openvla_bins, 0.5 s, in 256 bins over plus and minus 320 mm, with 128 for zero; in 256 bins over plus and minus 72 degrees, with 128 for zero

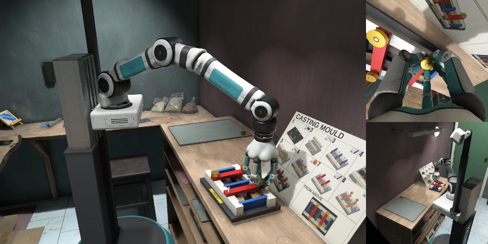R 266 196 926, 4 94 33, -5 33 -94, 28, tips 0 -22 147, 21 -7 147, 12 18 148, -12 18 147, -20 -6 147. Base. Camera 584, -3 -94 -33

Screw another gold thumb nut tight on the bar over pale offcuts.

128 128 128 128 128 128 64 128 126 128 131 128 128 130 131 128 126 131 128 125 127 128 128 128 128
